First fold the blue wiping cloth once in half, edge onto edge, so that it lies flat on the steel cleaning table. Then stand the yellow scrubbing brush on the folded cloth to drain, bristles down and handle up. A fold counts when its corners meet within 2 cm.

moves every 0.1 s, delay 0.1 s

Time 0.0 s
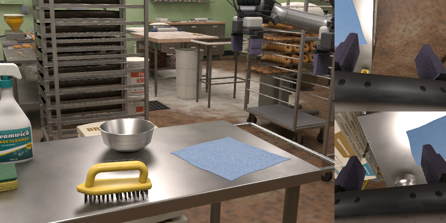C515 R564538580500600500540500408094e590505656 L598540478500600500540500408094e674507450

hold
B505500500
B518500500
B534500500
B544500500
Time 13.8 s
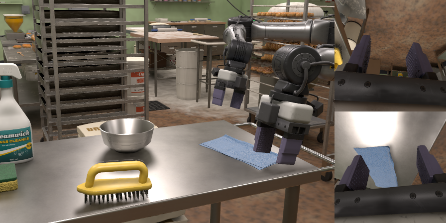C515 R549582572479596484576526559080e572525659 L552572433482598490542499409060e641528451

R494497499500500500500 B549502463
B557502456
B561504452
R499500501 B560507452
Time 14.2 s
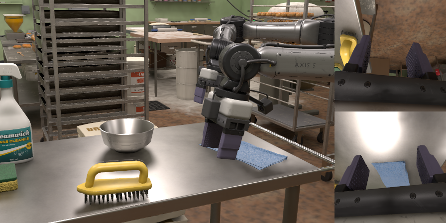C515 R532582579478596486582526552080e564525663 L521571440481598492533499406060e612528450

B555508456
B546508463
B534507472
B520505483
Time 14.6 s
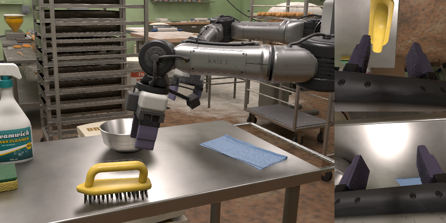C515 R512581588476596489587526541080e556525667 L484571452480598494520499402060e575528450

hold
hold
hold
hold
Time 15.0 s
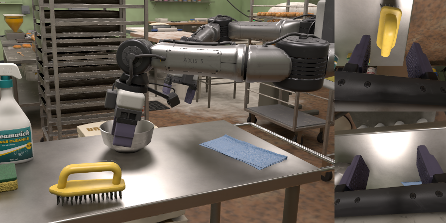C515 R509582590476597490589526538080e554525668 L477571455480598495518498402060e567528450

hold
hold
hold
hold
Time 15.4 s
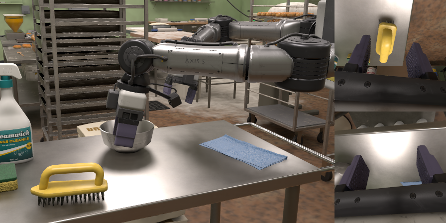C515 R509582590476597490589526538080e554525668 L477571455480598495518499402060e568528450

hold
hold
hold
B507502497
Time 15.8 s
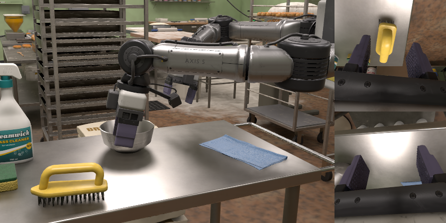C515 R509582590476597490589526538080e554525668 L477571455480598495518499402060e568528450

B519505491
B529508486
B528508487
B517505492
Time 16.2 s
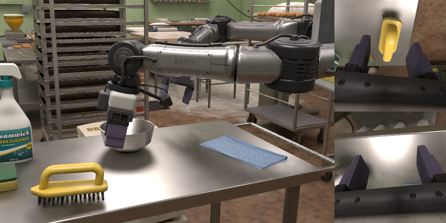C515 R504582591476597490590526536080e551525667 L469572456480598496515499401060e559528449

hold
hold
hold
hold
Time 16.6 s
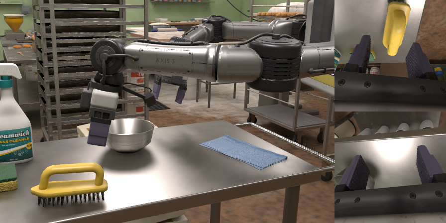C515 R501582591476597491590526535080e548525667 L464572457480598496514499401060e553528448

hold
hold
hold
hold
